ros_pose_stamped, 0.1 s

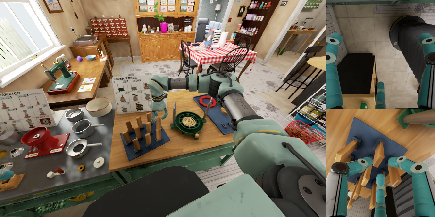R 543 -172 156, 0 0 -100, -99 -12 0, 35, tips 0 -26 147, 22 13 146, -22 13 146. L 293 380 363, 0 0 -100, 36 -93 0, 142, tips 0 82 147, 71 -41 147, -71 -41 147. Base. Head -22 43. Camera 102 -29 669, 68 -27 -69, -37 -93 0
right_pose: {position: {x: 0.5427, y: -0.1715, z: 0.1559}, orientation: {x: 0.750, y: -0.662, z: 0.000, w: 0.001}}
right_gripper: {position: 0.0352}
right_thumb: {thumb_x: 0.0000, thumb_y: -0.0259, thumb_z: 0.1467}
right_index: {index_x: 0.0220, index_y: 0.0128, index_z: 0.1462}
right_middle: {middle_x: -0.0222, middle_y: 0.0126, middle_z: 0.1464}
left_pose: {position: {x: 0.2931, y: 0.3797, z: 0.3633}, orientation: {x: -0.984, y: -0.181, z: 0.001, w: 0.001}}
left_gripper: {position: 0.1421}
left_thumb: {thumb_x: 0.0000, thumb_y: 0.0820, thumb_z: 0.1466}
left_index: {index_x: 0.0711, index_y: -0.0410, index_z: 0.1465}
left_middle: {middle_x: -0.0711, middle_y: -0.0410, middle_z: 0.1465}
base: {forward: 0.0000, left: 0.0000, turn_left: 0.000}
head: {pan: -0.377, tilt: 0.753}

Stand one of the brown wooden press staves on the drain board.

right_pose: {position: {x: 0.5419, y: -0.1730, z: 0.1319}, orientation: {x: 0.747, y: -0.665, z: 0.004, w: 0.001}}
right_gripper: {position: 0.0357}
right_thumb: {thumb_x: 0.0000, thumb_y: -0.0260, thumb_z: 0.1467}
right_index: {index_x: 0.0225, index_y: 0.0135, index_z: 0.1470}
right_middle: {middle_x: -0.0229, middle_y: 0.0134, middle_z: 0.1471}
left_pose: {position: {x: 0.2934, y: 0.3797, z: 0.3632}, orientation: {x: -0.984, y: -0.180, z: 0.001, w: 0.001}}
